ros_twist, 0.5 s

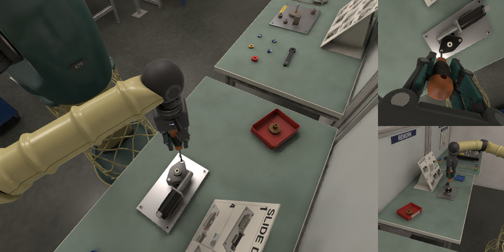R 686 38 217, 0 0 -100, -60 -80 0, 30. Camera 960 -134 746, -44 36 -83, 71 70 -8

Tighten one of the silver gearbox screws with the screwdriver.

twist: {linear: {x: -0.002, y: 0.003, z: 0.001}, angular: {x: 0.00, y: 0.00, z: 1.41}}
gripper: {position: 0.021}
